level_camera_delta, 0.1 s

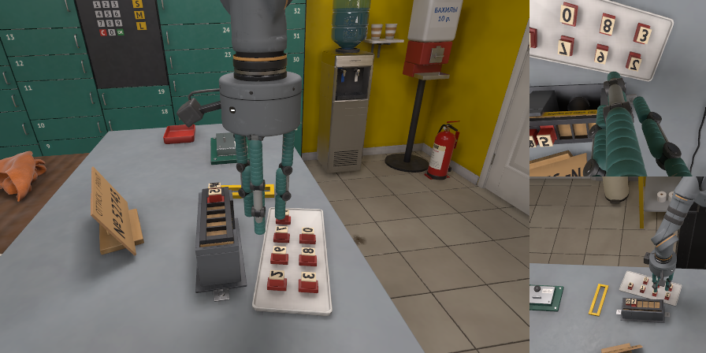R -9 266 404, -1 100 1, 77 1 -64, 38. Camera 1265, -1 45 89, 100 2 0

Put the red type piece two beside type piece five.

R510517488500549500500
